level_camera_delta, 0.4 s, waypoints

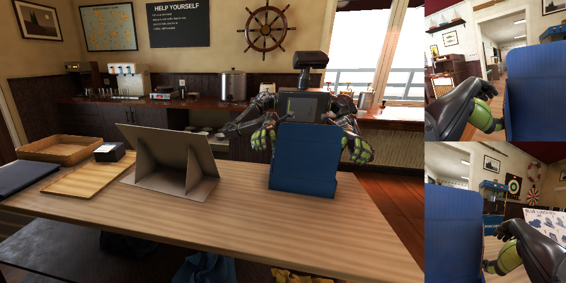R 223 349 807, 1 67 -75, -71 -52 -48, 59, tips 19 9 124, 21 82 126, 4 82 125, -12 83 121, -27 84 109. L 484 350 713, -47 67 -57, -25 52 82, 54, tips 17 -12 124, 21 -80 125, 4 -81 125, -13 -81 121, -27 -83 109. Base. Camera 518, 0 36 93, 100 1 0

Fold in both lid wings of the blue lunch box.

R503509493512482478501t498500501i500500500l500500500 L493509496523518511502t500501501i500500500m500500500r500500500l500500500 B500500500
